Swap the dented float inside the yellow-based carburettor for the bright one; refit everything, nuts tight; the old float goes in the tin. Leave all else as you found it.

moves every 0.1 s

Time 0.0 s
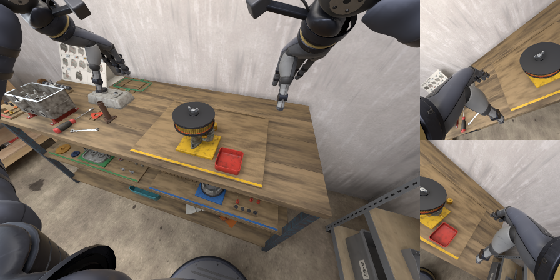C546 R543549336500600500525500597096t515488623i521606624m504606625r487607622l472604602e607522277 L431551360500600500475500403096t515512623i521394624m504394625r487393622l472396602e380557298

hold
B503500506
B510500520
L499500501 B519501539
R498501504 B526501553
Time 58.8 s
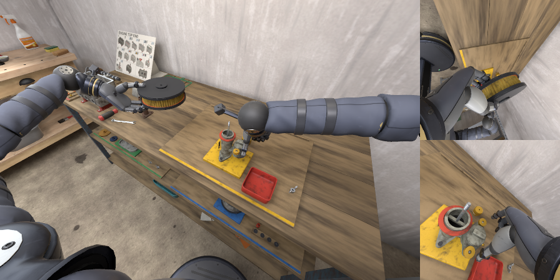C546 R537606345501600500554500584067t515491624i515603625m507544574r490540566l479539560e595538292 L443573377598483509483401498042t515481624i521424625m504424625r487425622l473428609e377565292

Lt498478495
hold
hold
R500500499 Lt499478495
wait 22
Lm500508498
hold
hold
hold
hold
hold
Lt500478495
hold
R498499497
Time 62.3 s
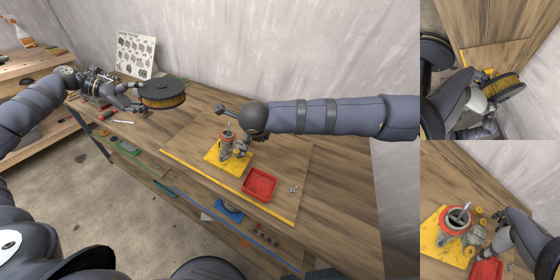C546 R537606345501600500554500584068t515491624i515603625m507544574r490540566l479539560e595538292 L443573377598483509483401498042t515481624i521424625m504424625r487425622l473428609e377565293

R491499489
R485498485 Lt499478495
R483499492
R484499501
R487500505
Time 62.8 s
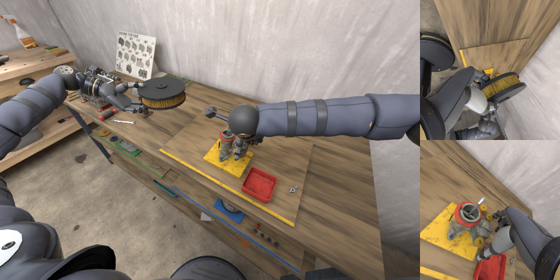C546 R530605342501600500555500584068t515491624i514604624m507544574r490540566l479539560e590539294 L443572377598483509483401498042t515481624i521424625m504424625r487425621l473428609e377565293

R487500504
R485500501e488498505
R484500497i503495502e489497504
R486499494i503491504
R489500495i501488504
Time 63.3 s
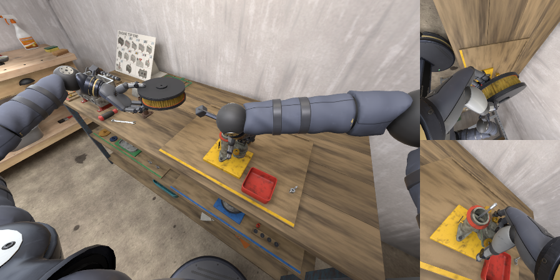C546 R524605343501600500555500584071t515491624i517609622m507544574r490540566l479539560e585538296 L443573377598483509483401498042t515481624i521424625m504424625r487425621l473428609e377565292

R492500503i499489504
R497500513i499497501
R506500518i499502499
R514500517i499503499 Ll499500500
R518500507i499503499
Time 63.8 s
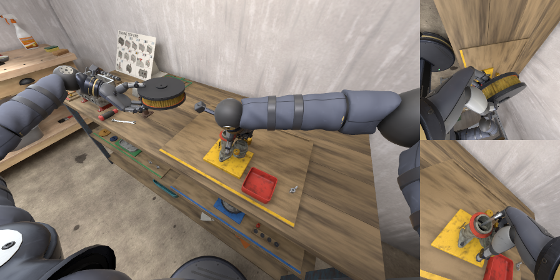C546 R524606349501600499555500584066t515491624i515599626m507544574r490540566l479539560e584540297 L443573377598483509483401498042t515481624i521424625m504424625r487425621l473428609e377565292

R516500497i500504499 Ll500501500
R514499494
R513499495e512496494
R515500498t494501500e511495494
R516500500t490503500
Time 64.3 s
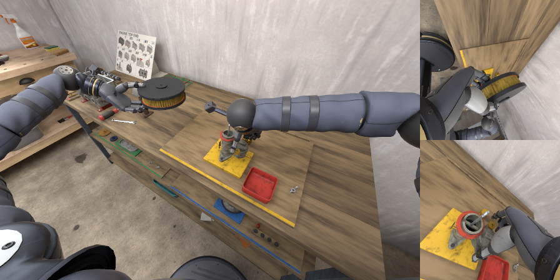C546 R531606348500600500555500584073t525486622i515603625m507544574r490540566l479539560e590539294 L443573377598483509483401498042t515481624i521424625m504424625r487425621l473428609e378565292

R516500503t487506501
R517500502t486510503 L504498499
R517500496t484515504
R514501489t483520506
R499501483t492517504
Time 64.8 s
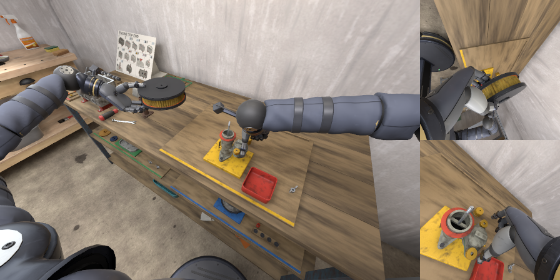C546 R536606346500600500555500584067t510492624i515603625m507544574r490540566l479539560e594538292 L443573377598483509483401498042t515481624i521424625m504424625r487425621l473428609e377565293

R485499482t503501501 L499498499
R480498491t507495500
R483499501t507494499
R487500505
R488500504
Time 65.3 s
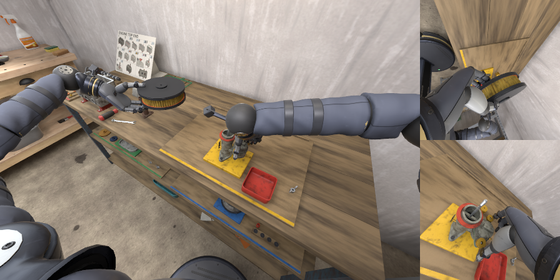C546 R530605342501600500555500584068t515491624i513605624m507544574r490540566l479539560e589539295 L443572377598483509483401498042t515481624i521424625m504424625r487425621l473428609e377565293

R485500501
R483500497i503495502e489497504
R485500494i504492503 Ll501501500
R489500495i502489504
R492500503i500490503
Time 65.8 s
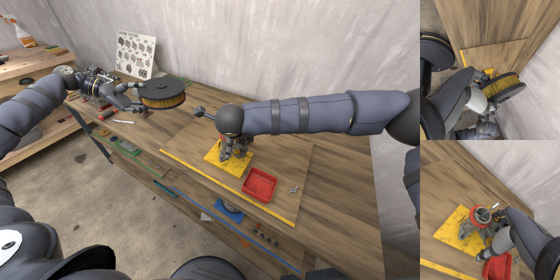C546 R523605342501600500554500584068t515491624i517603625m507544574r490540566l479539560e584538297 L443573377598483509483401498042t515481624i521424625m504424625r487425621l473428609e378565292

R496500513i499497501
R505501518i499502499 Ll499500500
R514501517i499503499 Lr500503500l499500500
R518500507i499503499 Ll500501500
R517499497
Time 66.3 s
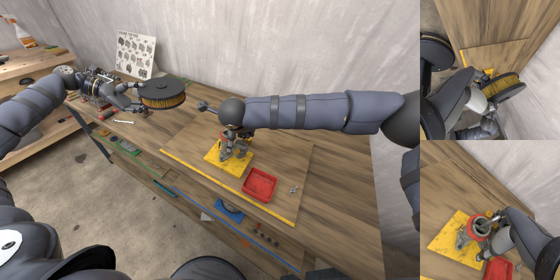C546 R526606349501600499554500584068t515491624i516603625m507544574r490540566l479539560e585540296 L443573377598483509483401498042t515481624i521424625m504424625r487425622l473428609e377565292

R514499493 L501498499r500504499l501501500
R512499495t498500500
R514500498t494501500
R516500500t490502500e511496494
R517500502t487505501
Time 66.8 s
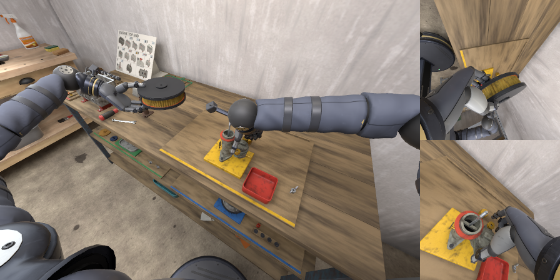C546 R532606348500600500555500584075t526483621i515603624m507544574r490540566l479539560e591539294 L443573377598483509483401498042t515481624i521424625m504424625r487425622l473428609e378565292

R517499501t486509503
R517500495t484514504 L504498500
R516501491t483520505
R508502493t490518504
Rt501501501 L499499499
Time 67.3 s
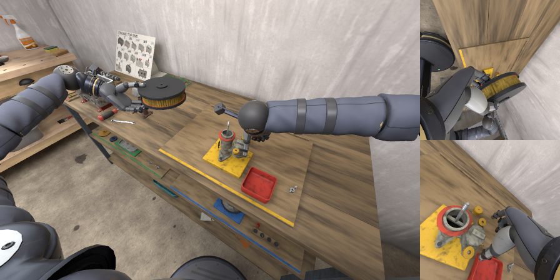C546 R537606345500600500555500584063t508496624i515603624m507544574r490540566l479539560e594538291 L443572377598483509483401498042t515481624i521424625m504424625r487425622l473428609e377565293

Rt506495500
Rt507494499
Ll499500500
hold
Rt501499500
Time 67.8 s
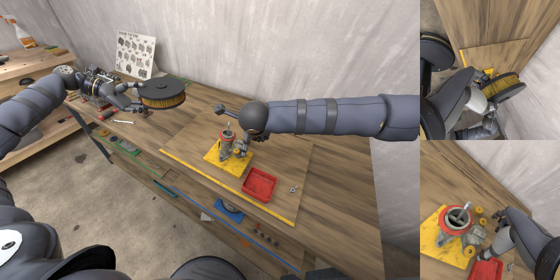C546 R537606345501600500554500584068t514491624i515603624m507544574r490540566l479539560e595538292 L443572377598483509483401498042t515481624i521424625m504424625r487425622l473428609e377565292

R500499499 Ll501501500
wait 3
Lt498478495
hold
Ll499500500
hold
Lt499478495r501503499
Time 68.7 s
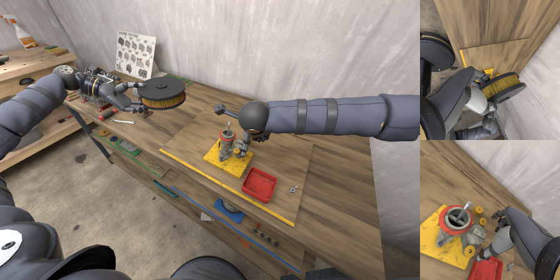C546 R537605345501600500554500584068t515490624i515603624m507544574r490540566l479539560e595538292 L443572377598483509483401498042t515481624i521424625m504424625r487425622l473427609e377565293

Ll500501500
Ll501501500
Lr500503500
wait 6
Lt500478495l499500500
hold
Lr500504499
Ll500501500
Ll501501500
hold
hold
hold
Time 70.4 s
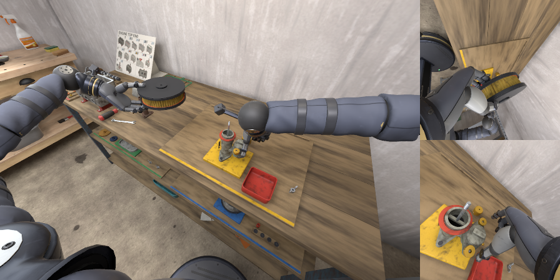C546 R537606345501600500554500584068t515490624i515603624m507544574r490540566l479539560e595538291 L443572377598483509483401498042t515481624i521424625m504424625r487425621l473427609e377565293

hold
hold
Lr501503500
hold
hold
Lr500504499
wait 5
Lr500503500
Ll499500500
R500500499
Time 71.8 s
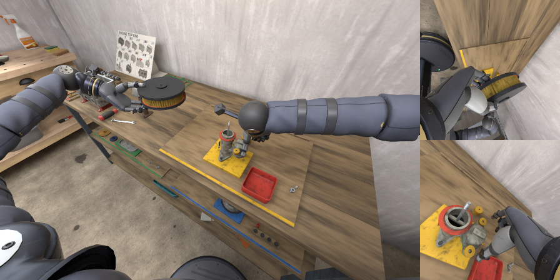C546 R537606345501600500554500584068t515490624i515603624m507544574r490540566l479539560e595538291 L443572377598483509483401498042t515481624i521424625m504424625r487425622l473427609e377565293

R494499492 Ll500501500
R486499485 Lr501504499
R483499489
R484499499
R486500504
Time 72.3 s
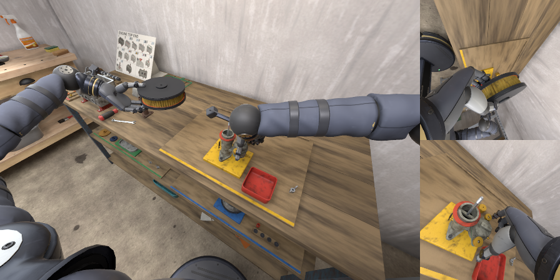C546 R532605342501600500554500584068t515490624i515603624m507544574r490540566l479539560e591538294 L443572377598483509483401498042t515481624i521424625m504424625r488425622l473427609e377565293

R488500505
R487500502e488498505
R485499498i503495502
R485500495i503493503
R488500494i503489504
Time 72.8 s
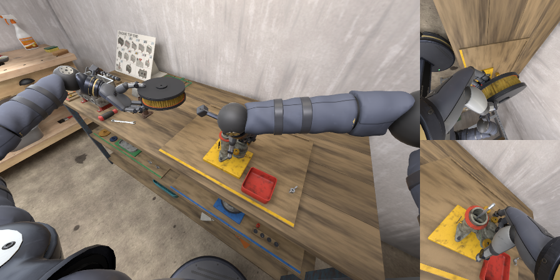C546 R525605343501600500555500583072t515490624i515611621m507544574r490540566l479539560e585538296 L443573377598483509483401498042t515481624i521424625m504424625r488425622l473427609e377565292

R490500500i500487504 Lr500503500
R494500509i499490503
R503500517i499500500 Lt500478495
R513501519i499504499 Lr500504499
R518501511
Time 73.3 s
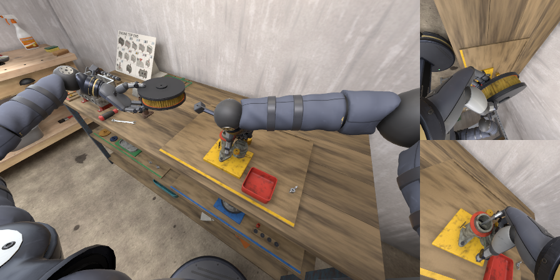C546 R524606348501600499555500584067t515490624i516600625m507544574r490540566l479539560e584540297 L443573377598483509483401498042t515481624i521424625m504424625r487425622l473427609e377565292

R517500499i499503499
R514499494e513496494 Ll501501500
R512499494e511494494
R514499497t494501500
R516500499t490502500
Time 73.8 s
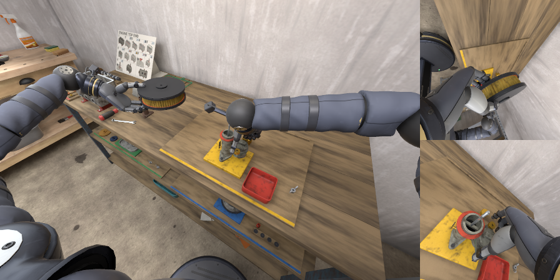C546 R531606348500600500555500584072t525487623i515603625m507544574r490540566l479539560e590538294 L443573377598483509483401498042t515481624i521424625m504424625r487425622l473428609e378565292

R517500502t486505501 Ll499500500
R517500503t485508502 L504497499
R517500497t484515504
R515501490t484521506 L503499501l501501500
R502502484t493517504
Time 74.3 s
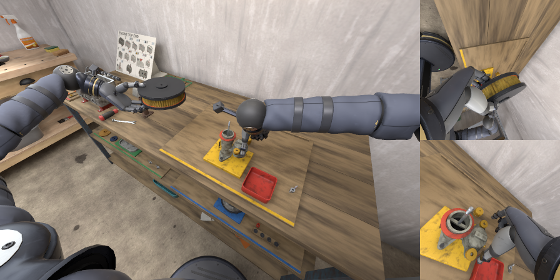C546 R536605347500600500555500583071t512488623i515603624m507544574r490540566l479539560e595538292 L443572377598483509483401498042t515481624i521424625m504424625r487425622l473427609e378565293

R488499482t502501501 L499499500
R481497488t506495500
R482498498t506494499 L498498498
R486500504t504497499 Ll500500499
R489501505t502499500
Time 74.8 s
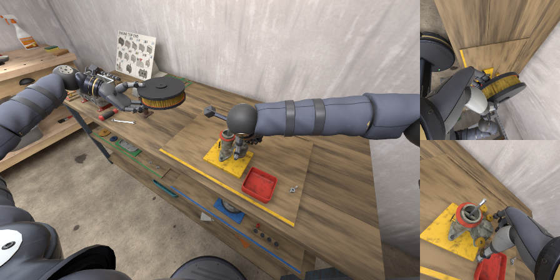C546 R530605342501600500555500584069t514490624i513605624m507544574r490540566l479539560e590539294 L443572377598483509483401498042t515481624i521424625m504424625r487425622l473428609e377565293

R487500502e488498505
R484500499i503496502 Ll500501500
R484500495i504493503 Ll499501501
R487501494i504489504
R490501500i501487505
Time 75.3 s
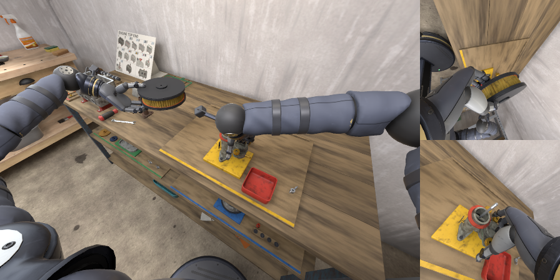C546 R523606342501600500554500584070t515490624i517606624m507544574r490540566l479539560e584539296 L443573377598483509483401498042t515481624i521424625m504424625r487425622l472428609e377565292

R494500510i499491503 Ll500501500
R503500517i498500500 Ll501501500
R513500518i498504499
R518500510
R517500499
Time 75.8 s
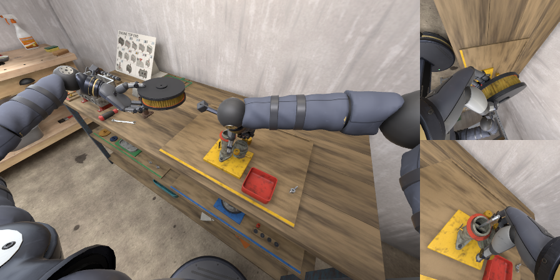C546 R526606349501600499555500584068t515490624i515602625m507544574r490540566l479539560e585540296 L443573377598483509483401498042t515481624i521424625m504424625r487425622l473428609e377565292

R514500494e513496494 Lr500503500
R512499494
R514499497
R517500500t491503500 Lr500504499
R517500502t487505501
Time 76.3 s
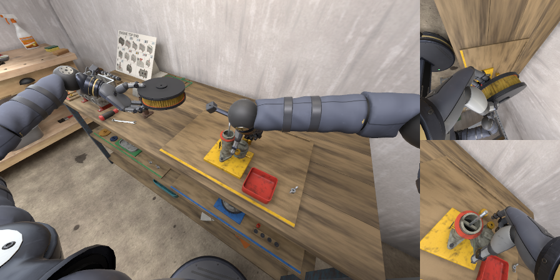C546 R532606347500600500555500584076t526483621i515603625m507544574r490540566l479539560e591539294 L443573377598483509483401498042t515481624i521424625m504424625r487425622l473428609e378565292

R517500503t486510503 L504498499
R516500498t484516505
R514501492t488521506
R507502491t497511503
R501500495t504499500 L498499499
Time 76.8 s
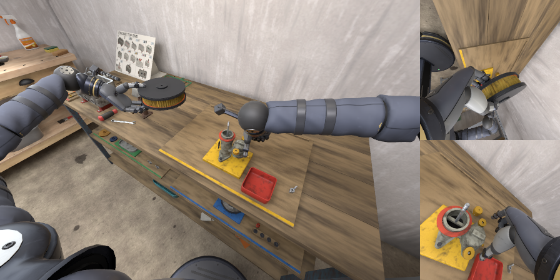C546 R537606345500600500555500584063t508496624i515603625m507544574r490540566l479539560e595539291 L443573377598483509483401498042t515481624i521424625m504424625r487425622l473428609e377565292

Rt507495499 L498498498
hold
hold
Rt501499500
Lr501503500
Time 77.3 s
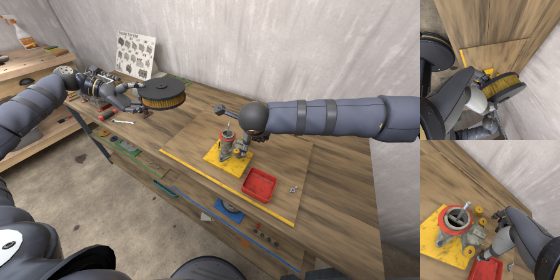C546 R537606345501600500554500584068t515491624i515603625m507544574r490540566l479539560e595539292 L443573377598483509483401498042t515481624i521424625m504424625r487425622l473428609e377565292

R500499499
hold
Lr500504499
Ll501500500
hold
hold
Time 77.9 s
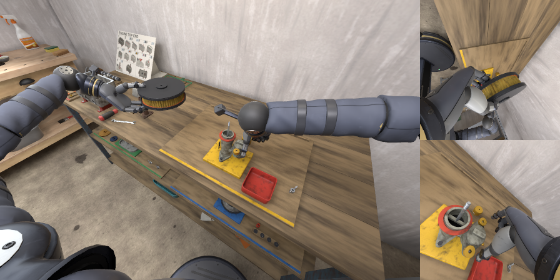C546 R537606345501600500554500584068t515491624i515603625m507544574r490540566l479539560e595539292 L443573377598483509483401498042t515481624i521424625m504424625r487425622l474427609e377565292

Lr500503500
hold
Ll499500500
Lr500504499
Lm500508499
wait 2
Lt499479495m501508498
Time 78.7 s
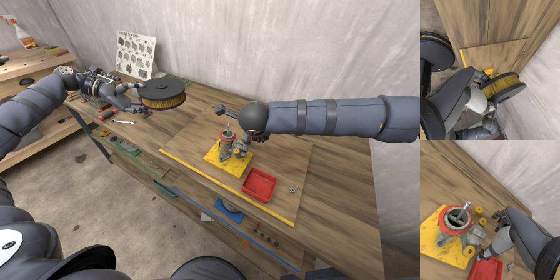C546 R537606345501600500554500584068t515491624i515603625m507544574r490540566l479539560e595539292 L443573377598483509483401498042t515481624i521424625m504424626r487425622l473427609e377565292

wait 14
Lm500508498
hold
hold
hold
Lr501503499
hold
hold
R493499491 Lr500503500
R485498484
R482499489e486496506
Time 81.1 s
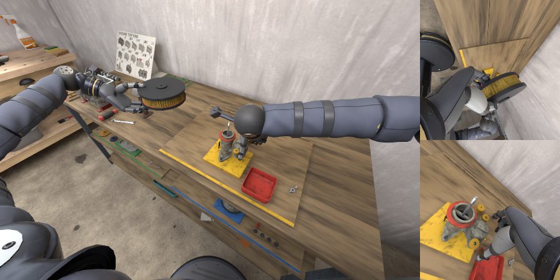C546 R533606341500600500554500584068t515491624i515603625m507544574r490540566l479539560e594539292 L443573377598483509483401498042t515481624i521424625m504424625r487425622l473427609e377565292

R484499500
R486500505
R488500504
R486500501i503498501
R485500498
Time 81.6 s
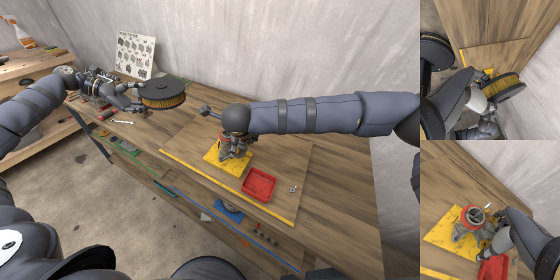C546 R526605343501600500555500583071t515491624i513610622m507544574r490540566l479539560e587538295 L443572377598483509483401498042t515481624i521424625m504424625r487425622l473427609e377565292

R485500495i504493503
R487500494i503489504
R490500500i501487505
R495500511i499491503
R504500518i498500500
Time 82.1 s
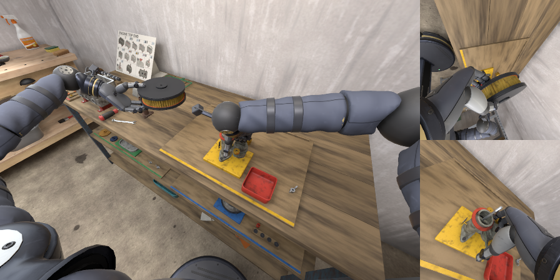C546 R522605345501600500555500584066t515491624i517599626m507544574r490540566l479539560e583539298 L443572377598483509483401498042t515481624i521424625m504424625r487425622l473427609e377565293

R513501518i498504499
R518500509
R517500499e514496494
R514499494
R513499494
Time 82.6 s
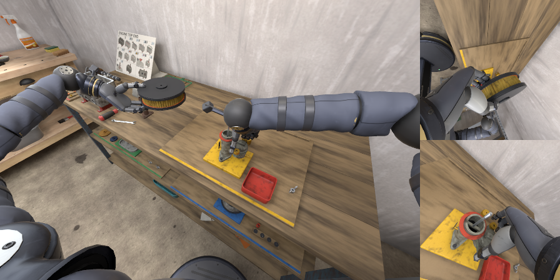C546 R529606348500600500555500584068t520490624i515601625m507544574r490540566l479539560e587539296 L443573377598483509483401498042t515481624i521424625m504424625r487425622l473427609e377565292

R515500497t494501500
R517500500t490503500
R517500503t487506501
R517500503t485512503 L504498500
R517500498t484516504
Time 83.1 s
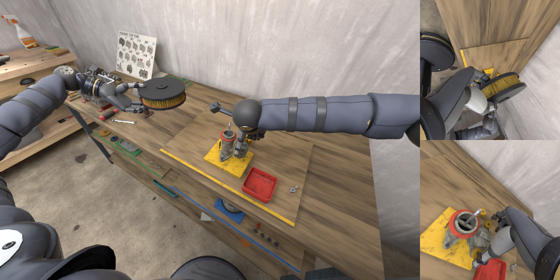C546 R535605348500600500555500584076t514481620i515601625m507544574r490540566l479539560e593539294 L443573378598483509483401498042t515481624i521424625m504424625r487425622l473427609e378565293

R515501492t487519505
R500501484t499508502
R486498481t505498500 L498498498
R480497488t507495499e487497506
R482499499e485498507 Lr500504499
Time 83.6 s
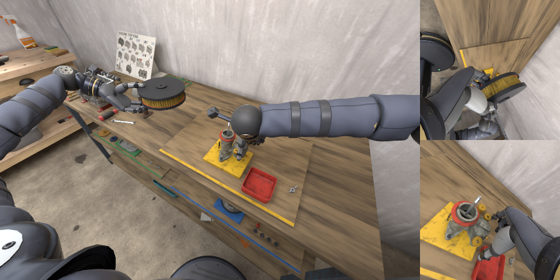C546 R532605342501600500554500584066t514492624i515601625m507544574r490540566l479539560e593538293 L443572377598483509483401498042t515481624i521424625m504424625r487425622l473427609e378565293

R487501505t502498500e487499506
R488501505 L502499501
R485500502
R483500499i504498501
R484501495i505495502
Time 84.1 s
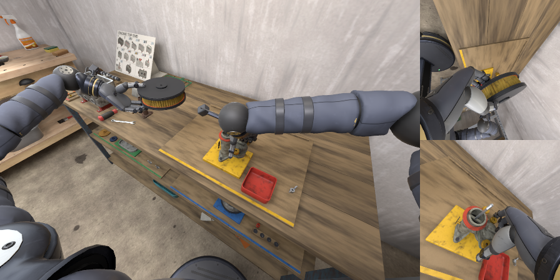C546 R526605343501600500556499583071t515491624i513610622m507544574r490540566l479539560e586538296 L443572377598483509483401498042t515481624i521424625m504424625r487425622l473427609e377565292

R487501493i504491504 Lr501503500
R490501499i501491503
R494500510
R504501518i498502499 Lr500504499
R514501519i498503499 L501499501
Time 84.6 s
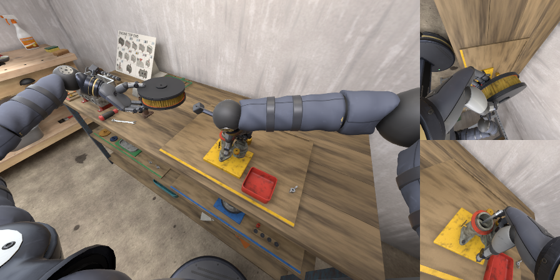C546 R522606347501600500554500584067t515490624i517600625m507544574r490540566l479539560e582539298 L443572377598483509483401498042t515481624i521424625m504424625r488425622l473427609e377565293

R518500509 L501499500
R517500498e513496494
R514499494
R512499494
R514500497t493501500
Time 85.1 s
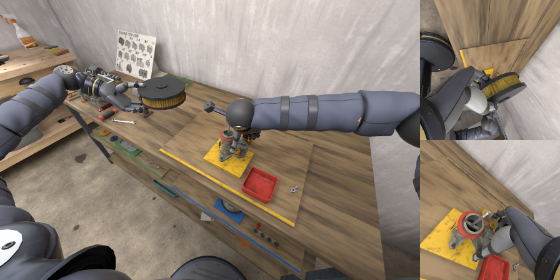C546 R530606347500600500555500584071t524487623i515603625m507544574r490540566l479539560e589539295 L443572377598483509483401498042t515481624i521424625m504424625r487425622l473427609e378565293

R517500500t490502500
R518500503t487506501
R517500503t485511503 Lt500479495
R516500498t485518505
R513501492t492520505
